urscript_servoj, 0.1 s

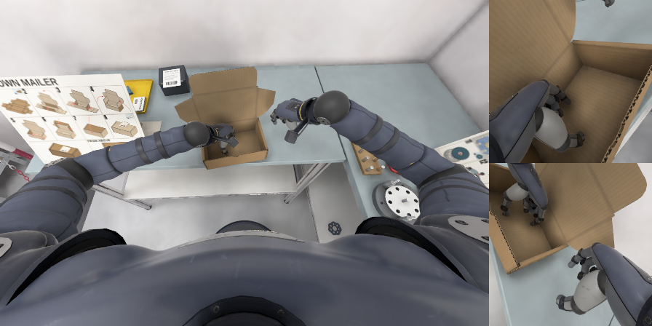R joints 37 48 -48 126 40 -73 19, 475 -152 972, 13 -12 -98, 78 63 3, 35, tips 15 12 124, 18 81 126, 4 43 76, -10 40 66, -21 39 60. L joints 46 36 -76 110 28 -60 57, 476 42 867, -5 -13 -99, -93 37 0, 36, tips 15 -13 124, 14 -84 125, 6 -43 74, -10 -40 66, -21 -39 60. Torso joints 760. Base. Head -2 64. Camera 110 -3 1450, 44 -2 -90, -4 -100 0
servoj([0.6488, 0.8438, -0.8425, 2.2063, 0.6896, -1.2766, 0.3339]) # right
rq_move(162) # right
set_thumb([0.015, 0.012, 0.124]) # right
set_index([0.018, 0.081, 0.126]) # right
set_middle([0.004, 0.043, 0.076]) # right
set_ring([-0.010, 0.040, 0.066]) # right
set_little([-0.021, 0.039, 0.060]) # right
servoj([0.8105, 0.6358, -1.3232, 1.9257, 0.4941, -1.0497, 1.0030]) # left
rq_move(161) # left
set_thumb([0.015, -0.013, 0.124]) # left
set_index([0.014, -0.084, 0.125]) # left
set_middle([0.006, -0.043, 0.074]) # left
set_ring([-0.010, -0.040, 0.066]) # left
set_little([-0.021, -0.039, 0.060]) # left
set_torso([0.760])
set_base([0.000, 0.000, 0.0000])
set_head([-0.0417, 1.1182])

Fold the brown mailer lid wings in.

servoj([0.5687, 0.8873, -0.7059, 2.1233, 0.8682, -1.1706, 0.4690]) # right
set_index([0.016, 0.080, 0.126]) # right
servoj([0.7810, 0.6388, -1.3347, 1.9104, 0.4555, -1.0225, 1.0139]) # left
rq_move(129) # left
set_thumb([0.015, -0.001, 0.124]) # left
set_index([0.015, -0.084, 0.126]) # left
set_middle([0.006, -0.043, 0.075]) # left
set_torso([0.759])
set_base([0.000, 0.000, -0.0001])
